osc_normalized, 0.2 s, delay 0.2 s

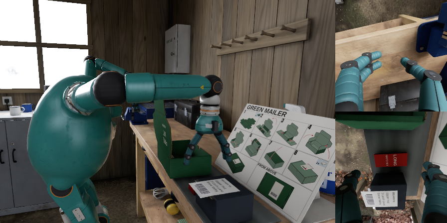R 416 -529 114, -1 0 -100, 100 0 -1, 126, tips 0 -74 145, 12 73 147, -12 73 147. L 339 400 147, 24 8 -97, 22 97 13, 39, tips 0 28 145, 12 -28 147, -12 -28 147. Base. Camera 92 -1129 375, 29 94 -16, 96 -29 1

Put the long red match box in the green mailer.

[0.004, -0.010, -0.084, 0.000, 0.000, 0.000, -1.00, 0.000, 0.000, 0.000, 0.000, 0.000, 0.000, 0.000, 0.007, -0.001, 0.000, 0.000, 0.000, 0.000, 0.000, 0.000, 0.38, 0.000, 0.000, 0.000, 0.000, 0.000, 0.000, 0.000, 0.000, 0.000, 0.000, 0.000, 0.000]
